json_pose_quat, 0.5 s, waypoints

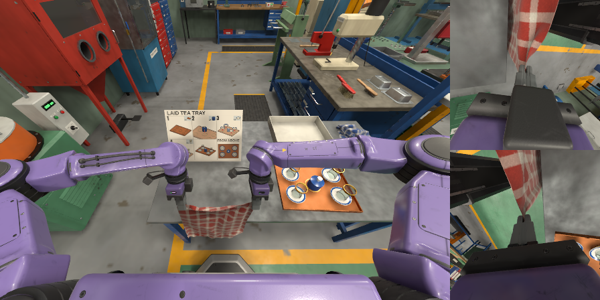R 325 -110 994, -37 0 -93, 93 0 -37, 2. L 323 156 994, -38 0 -92, -92 0 38, 3. Base. Head 0 50. Camera 127 0 1541, 64 0 -77, 0 -100 0
{"right": {"position": [0.325, -0.110, 0.994], "rotation": [0.135, -0.693, -0.695, 0.135], "gripper": 0.002}, "left": {"position": [0.323, 0.156, 0.994], "rotation": [0.139, 0.694, -0.694, -0.136], "gripper": 0.003}, "base": [0.000, 0.000, 0.000], "head": [0.002, 0.872]}

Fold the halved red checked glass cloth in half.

{"right": {"position": [0.417, -0.110, 0.985], "rotation": [0.132, -0.694, -0.696, 0.131], "gripper": 0.000}, "left": {"position": [0.415, 0.157, 0.985], "rotation": [0.129, 0.696, -0.695, -0.123]}, "base": [0.000, 0.000, 0.001]}
